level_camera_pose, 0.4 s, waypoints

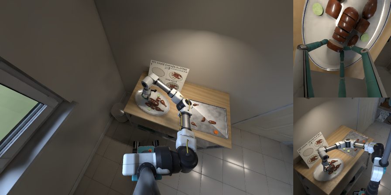R 1 971 523, 0 100 0, -58 0 -82, 39, tips 0 -60 201, 8 4 200, -7 4 200. Base. Camera 1036, 0 87 49, 100 0 0
R500743381500600500442500418039t500500500i500500500m500500500 B500500500

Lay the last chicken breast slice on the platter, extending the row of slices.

R500748381500600500442500418025t500507500i499496499m501495499
